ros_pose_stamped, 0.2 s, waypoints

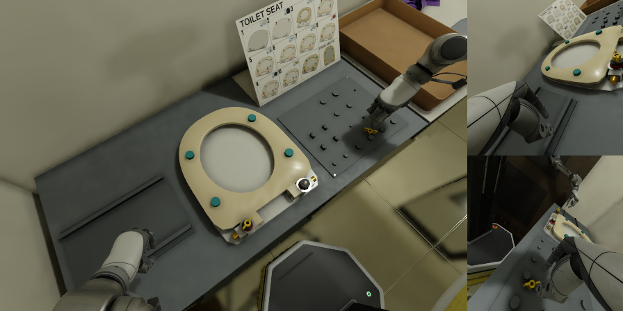R 415 -387 69, 0 3 -100, 4 100 3, 15, tips 15 29 134, 16 72 136, 7 47 80, -11 43 71. L 463 383 106, 0 0 -100, -87 50 0, 5, tips 16 -35 135, 17 -65 135, 7 -47 81, -11 -43 71. Base. Camera 295 226 711, 40 -22 -89, -56 -83 -4
right_pose: {position: {x: 0.4154, y: -0.3869, z: 0.0695}, orientation: {x: -0.020, y: -1.000, z: -0.013, w: 0.000}}
right_gripper: {position: 0.0146}
right_thumb: {thumb_x: 0.0149, thumb_y: 0.0285, thumb_z: 0.1343}
right_index: {index_x: 0.0161, index_y: 0.0719, index_z: 0.1358}
right_middle: {middle_x: 0.0070, middle_y: 0.0468, middle_z: 0.0802}
right_ring: {ring_x: -0.0107, ring_y: 0.0433, ring_z: 0.0712}
left_pose: {position: {x: 0.4633, y: 0.3832, z: 0.1057}, orientation: {x: 0.499, y: -0.867, z: 0.000, w: 0.001}}
left_gripper: {position: 0.0049}
left_thumb: {thumb_x: 0.0160, thumb_y: -0.0352, thumb_z: 0.1347}
left_index: {index_x: 0.0169, index_y: -0.0655, index_z: 0.1350}
left_middle: {middle_x: 0.0070, middle_y: -0.0471, middle_z: 0.0805}
left_ring: {ring_x: -0.0107, ring_y: -0.0435, ring_z: 0.0713}
base: {forward: 0.0000, left: 0.0000, turn_left: 0.000}

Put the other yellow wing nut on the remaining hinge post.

right_pose: {position: {x: 0.4153, y: -0.3869, z: 0.0478}, orientation: {x: -0.025, y: -1.000, z: -0.014, w: 0.000}}
right_gripper: {position: 0.0145}
right_thumb: {thumb_x: 0.0144, thumb_y: 0.0286, thumb_z: 0.1342}
right_index: {index_x: 0.0159, index_y: 0.0723, index_z: 0.1358}
right_middle: {middle_x: 0.0069, middle_y: 0.0467, middle_z: 0.0802}
right_ring: {ring_x: -0.0107, ring_y: 0.0430, ring_z: 0.0706}
left_pose: {position: {x: 0.4632, y: 0.3832, z: 0.1057}, orientation: {x: 0.501, y: -0.865, z: 0.000, w: 0.000}}
left_gripper: {position: 0.0058}
left_thumb: {thumb_x: 0.0162, thumb_y: -0.0353, thumb_z: 0.1347}
left_index: {index_x: 0.0167, index_y: -0.0655, index_z: 0.1351}
left_middle: {middle_x: 0.0069, middle_y: -0.0470, middle_z: 0.0807}
left_ring: {ring_x: -0.0107, ring_y: -0.0437, ring_z: 0.0706}
base: {forward: 0.0004, left: 0.0004, turn_left: -0.001}
